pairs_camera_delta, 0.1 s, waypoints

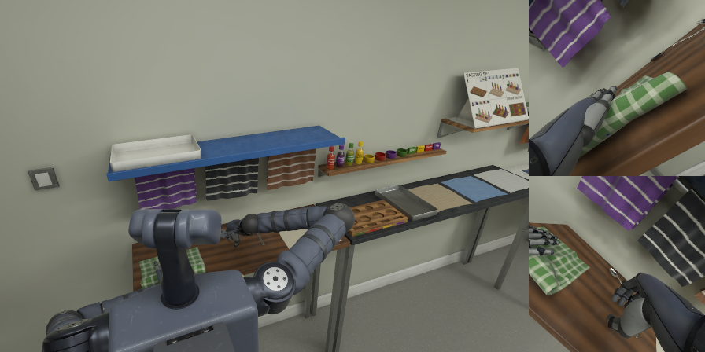R -128 270 1333, -10 79 60, -50 -56 66, 24, tips 15 27 124, 21 66 125, 4 66 125, -13 67 122, -27 69 109. L -375 425 1334, -15 58 80, 32 79 -52, 29, tips 55 -104 74, 27 -144 96, 5 -153 102, -18 -145 97, -40 -123 85. Base. Camera 1816, -1 -89 -45

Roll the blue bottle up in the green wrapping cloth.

R: position x=+0 y=-1 z=+1 rotation rx=-0.5 ry=-0.2 rz=+0.0 grip=+1 thumb thumb_x=+0 thumb_y=+0 thumb_z=+0 index index_x=+0 index_y=+0 index_z=+0 middle middle_x=+0 middle_y=+0 middle_z=+0 ring ring_x=+0 ring_y=+0 ring_z=+0 little little_x=+0 little_y=+0 little_z=+0 | L: position x=-6 y=-1 z=+15 rotation rx=-0.8 ry=-0.7 rz=+0.4 grip=+1 thumb thumb_x=+0 thumb_y=+1 thumb_z=+1 index index_x=+0 index_y=+0 index_z=+1 middle middle_x=+0 middle_y=+0 middle_z=+0 ring ring_x=+0 ring_y=+0 ring_z=+0 little little_x=+0 little_y=+0 little_z=+0 | base forward=+0 left=+0 turn_left=+0.0
